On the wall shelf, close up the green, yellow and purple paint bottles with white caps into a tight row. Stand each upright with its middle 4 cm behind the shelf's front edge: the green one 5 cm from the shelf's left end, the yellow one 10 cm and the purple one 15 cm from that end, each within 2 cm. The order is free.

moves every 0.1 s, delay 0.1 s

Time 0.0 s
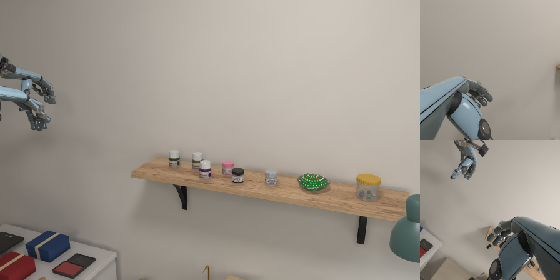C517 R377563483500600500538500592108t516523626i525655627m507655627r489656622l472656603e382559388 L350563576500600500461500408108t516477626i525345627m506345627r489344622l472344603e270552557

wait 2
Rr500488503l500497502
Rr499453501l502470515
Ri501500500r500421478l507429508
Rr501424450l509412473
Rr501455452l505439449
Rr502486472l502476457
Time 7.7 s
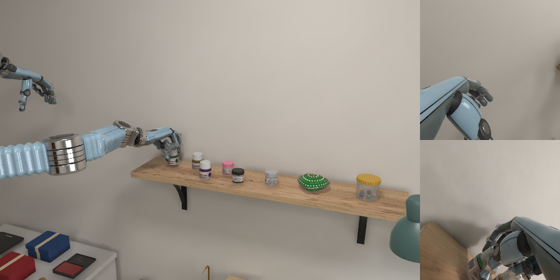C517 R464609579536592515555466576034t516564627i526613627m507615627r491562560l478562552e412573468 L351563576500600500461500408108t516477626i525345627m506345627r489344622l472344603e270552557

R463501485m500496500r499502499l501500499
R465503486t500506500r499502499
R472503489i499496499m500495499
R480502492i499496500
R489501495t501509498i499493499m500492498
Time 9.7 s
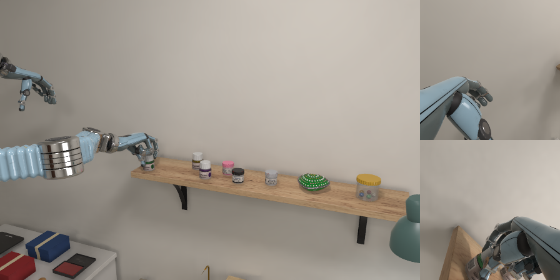C517 R444612571536592515555466576033t516564627i526613627m507614628r490564558l478563551e414572459 L350563576500600500461500408108t516477626i525345627m506345627r489344622l472344603e270552557

Rt500495501i500505500m500505500
Rt500493501i500507500m500506500r500501504l501498504
Rt500495500m500505500r500499505l502497506
Rt500498500i500503500m500501500r500499510l501499505
Ri499500500l501498505
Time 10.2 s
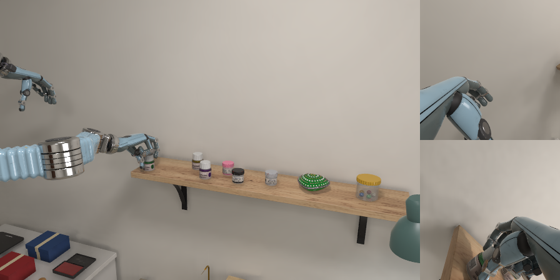C517 R444613571536592515555466576047t516558628i526620627m507621627r490564561l479561554e414573459 L351563576500600500461500408108t516477626i525345627m506345627r489344622l472344603e270552557

Ri500499500r500501504l501499504
Ri500499500r500500503l501499504
Rr500500503
Rl500501502
R500497500t500494500i500506500m500506500r500500502l501501502
R500486500t500493500i500507500m500507500
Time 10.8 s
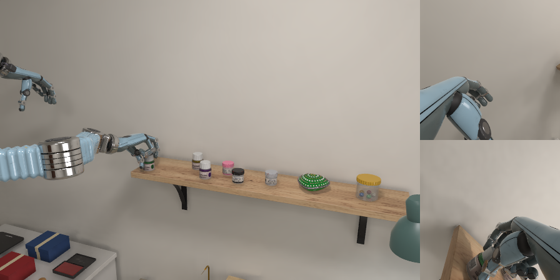C517 R444613571536592515555466576046t516558628i526620627m507621627r491563570l479560561e414573459 L350563576500600500461500408108t516477626i525345627m506345627r489344622l472344603e270552557

R501473500
R508465499
R518464499500501500500
R532476500500502500500
R544490500500503500500
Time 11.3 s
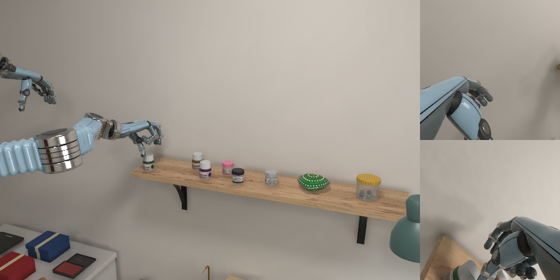C517 R448599571536592515555466576059t516551628i526627627m507627627r491563572l480560563e413567458 L350563576500600500461500408108t516477626i525345627m506345627r489344622l472344603e270552557

R549498500500504500500e498498509
R549499500500504500500e498501514
R547499500501503499500e498505516
R543501500501503499500
R535500499
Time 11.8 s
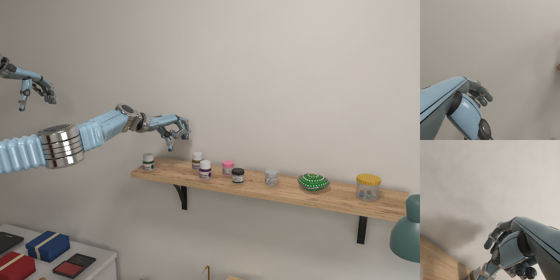C517 R474596571536592512560467573059t516551628i526627627m507627627r491563572l480560563e412567465 L351563576500600500461500408108t516477626i525345627m506345627r489344622l472344603e270551557

R526499499500502499500
R514500499
R504500500
hold
hold
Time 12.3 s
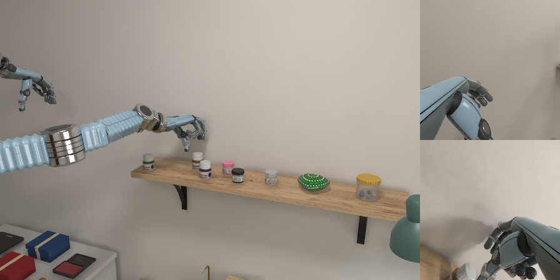C517 R485596570537592511562467571059t516551628i526627627m507627627r491563572l480560563e411568471 L351563576500600500461500408108t516477626i525345627m506345627r489344622l472344603e270552557

hold
hold
R499501500
hold
hold
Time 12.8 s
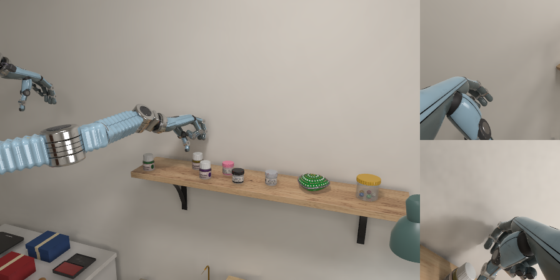C517 R486597570537592511562466571059t516551628i526627627m507627627r491563572l480560563e411569471 L351563576500600500461500408108t516477626i525345627m506345627r489344622l472344603e270552557

hold
R502510503
R505521505501501500500
R505527506
R504527504t500501500
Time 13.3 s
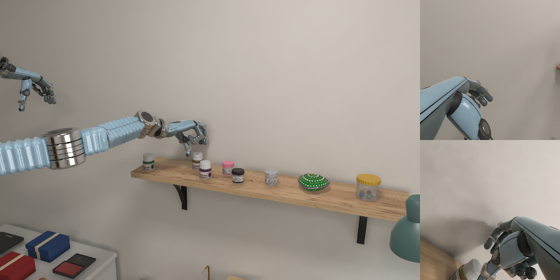C517 R487603572537592511562466570059t516551628i526627627m507627627r491563572l480560563e410571473 L350563576500600500461500408108t516477626i525345627m506345627r489344622l472344603e270552557

R502523502t500502500i500498500m500498500r500500499l500500499
R500517501i500497500m500497500r499500500l500501500
R500508500t500503500i500498500m500498500r500500499
Rt500501500r500500501l501500501
Rm500499500
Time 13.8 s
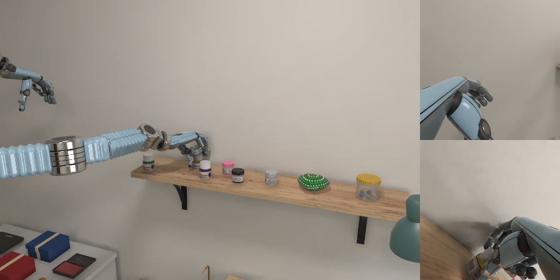C517 R488612573537592512562466570055t516554628i526625627m507625627r491563571l479561562e410577476 L350563576500600500461500408108t516477626i525345627m506345627r489344622l472344603e270552557

Rt500506500i500494500m500494500
Rt500512499i500488500m500488500
Ri500488500m500488500r500500499
Rt500510499i500489500m500489500
Rt500499500i499500500m500500499
Rt500501500i499499500m500500499r500500499l500500499
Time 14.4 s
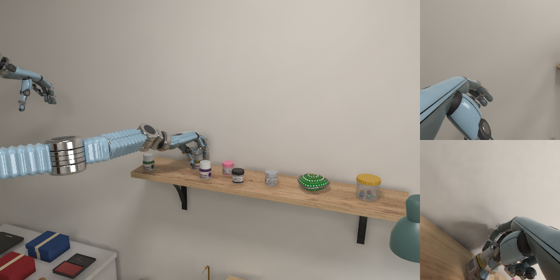C517 R488612573537592512562466570035t516563627i526614627m507614628r491563572l480560563e410577476 L351563576500600500461500408108t516477626i525345627m506345627r489344622l472344603e270552557

Rt500504500i499498500m500498499r500499496l501500496
Rt500507499i500496499m500496499
Rr500500496l501500496
Ri500496499m500496499r499500496l501500496
Rt501507499i499495499m500495499r499500496
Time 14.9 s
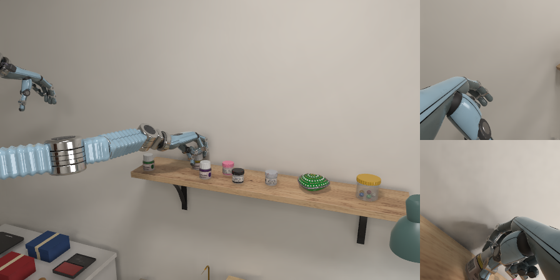C517 R488612573537592511562466570034t516564627i526614627m507614627r491563568l480560559e410577476 L351563576500600500461500408108t516477626i525345627m506345627r489344622l472344603e270552557

Ri499495500r499500496l500500497
Rr500500496l500500497
hold
Rr500500496l500501497
hold
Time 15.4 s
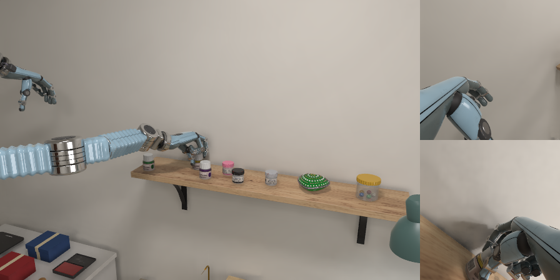C517 R488612573537592512562466570033t516564627i526614627m507614627r491562562l479561554e410577476 L351563576500600500461500408108t516477626i525345627m506345627r489344622l472344603e270552557

R498498499
Rr499502498l500501498
hold
R500499500
hold
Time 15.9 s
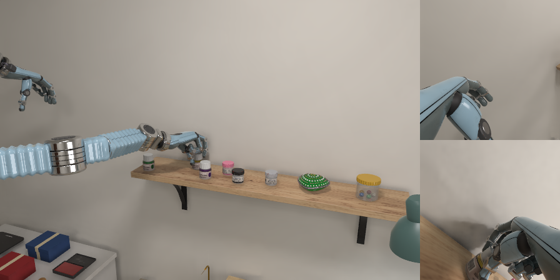C517 R488612573537592512562466570033t516564627i526614627m507614627r490563559l478563551e410577476 L351563576500600500461500408108t516477626i525345627m506345627r489344622l472344603e270552557

R497494500
R493486498
R484485496
R471491493
R462497491
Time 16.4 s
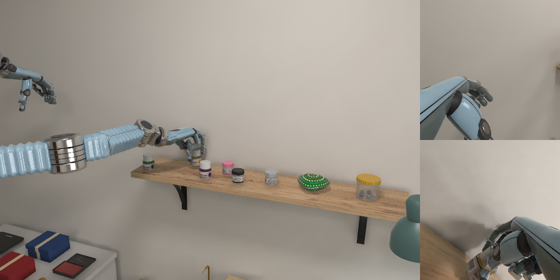C517 R485608572538592512562466570033t516564627i526614627m507614627r490564558l478563551e411574472 L351563576500600500461500408108t516477626i525345627m506345627r489344622l472344603e270552557

R457501490
R457503490499499500500
R460503491
R466502493
R474502495
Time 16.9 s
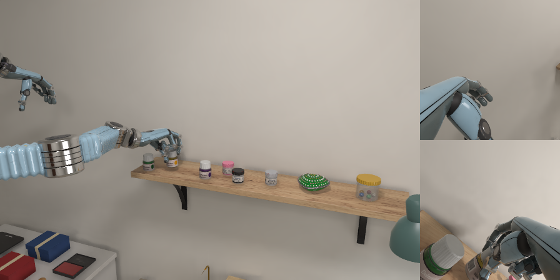C517 R463608567539591512562465571033t516564627i526614627m507614627r490564558l478563551e413571459 L350563576500600500461500408108t516477626i525345627m506345627r489344622l472344603e270552557

R483502496
R492501498
hold
hold
R499503500
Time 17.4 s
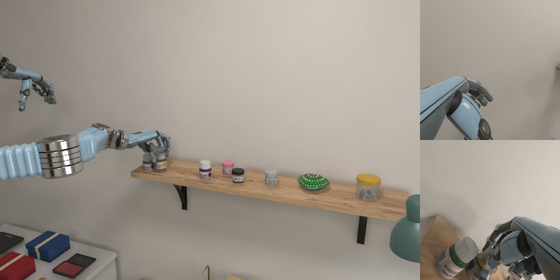C517 R455609566538592511562466571033t516564627i526614627m507614627r490564558l478563551e414571457 L351563576500600500461500408108t516477626i525345627m506345627r489344622l472344603e270552557

R499507500
R499508500
R499507499500501500500
R499504499
hold
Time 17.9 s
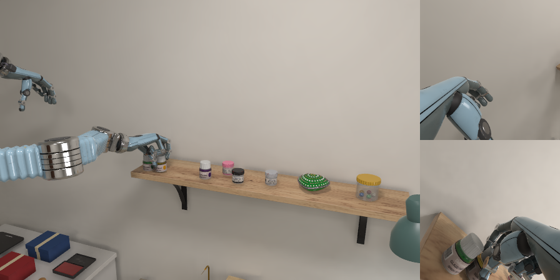C517 R455612566538592511562466571033t516564627i526614627m507614627r490564558l478563551e414572458 L351563576500600500461500408108t516477626i525345627m506345627r489344622l472344603e270552557

hold
R500500500t500503500i500497500m500498500
Rt499500500i500499500m500499500
Rt500498500i500502500m500502500
Rt500496501i500505500m500504500
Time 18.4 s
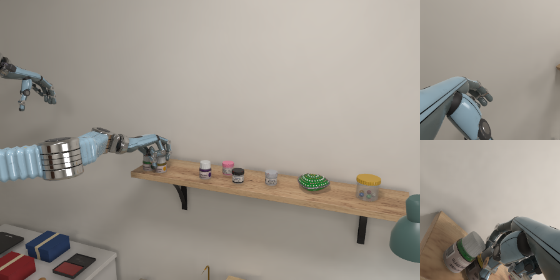C517 R455612566538592511562466570034t516564627i526614628m507614627r490564558l478563551e414572458 L350563576500600500461500408108t516477626i525345627m506345627r489344622l472344603e270552557

Rt500494501i500506500m500506500r500500502l500500502
Rt500494501i500505500m500506500r501497505l501498507
Rt500497500m500503500r500499508l501499505
Ri500501500l502499507
Rm500499500r500500504l501500505
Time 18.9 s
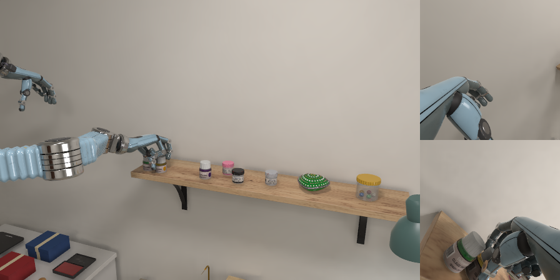C517 R455612566538592511562466570047t516557628i526621628m507621627r491561563l478561556e414572458 L350563576500600500461500408108t516477626i525345627m506345627r489344622l472344603e270552557

Rt500501500r500500503l502499504
Rr500500503l501500503
Rr500500503
Rr500501502
R499492500t500493500i500507500m500507500r500501502l501500501
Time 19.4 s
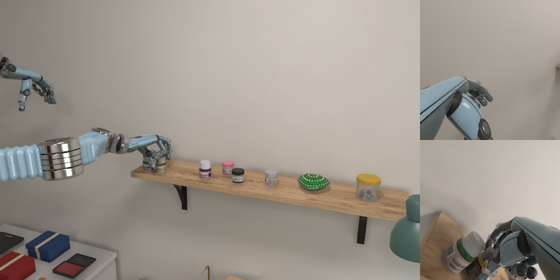C517 R455612566538592511562466570046t516558628i526621628m507621627r491562570l479561562e414572458 L350563576500600500461500408108t516477626i525345627m506345627r489344622l472344603e270552557

R499480500
R504470497
R511464494
R522470488
R534484483
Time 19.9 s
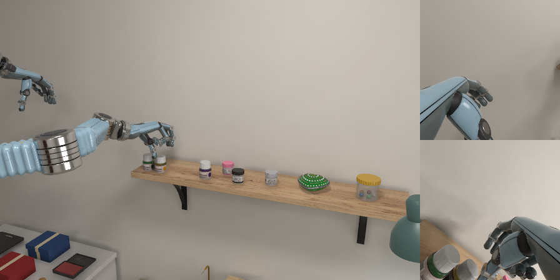C517 R459599564538592511562466570059t516551628i526627628m507627627r491563571l480561563e413568456 L350563576500600500461500408108t516477626i525345627m506345627r489344622l472344603e270552557

R542494480
R544499478
R542500479
R539500480
R534499483
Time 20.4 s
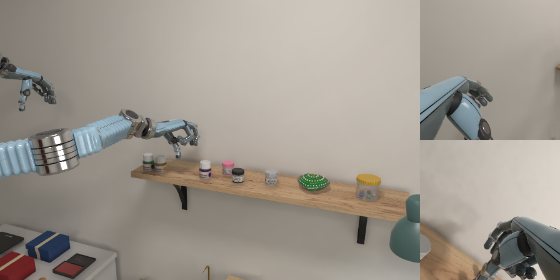C517 R481597553538592511562466571059t516551628i526627628m507627627r491563571l480561563e414566451 L351563576500600500461500408108t516477626i525345627m506345627r489344622l472344603e270552557

R527499486
R518500491
hold
hold
R499499500
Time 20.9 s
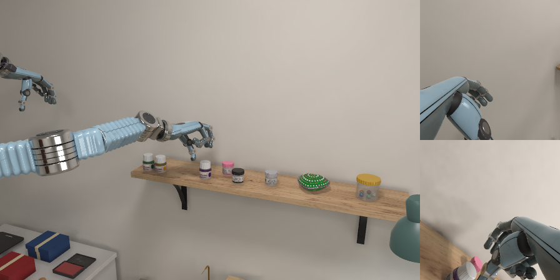C517 R492597548538592511562466570059t516551628i526627628m507627627r491563571l480561563e414566451 L351563576500600500461500408108t516477626i525345627m506345627r489344622l472344603e270552557

hold
R502505501
R505516504
R506524506
R505527506500501500500
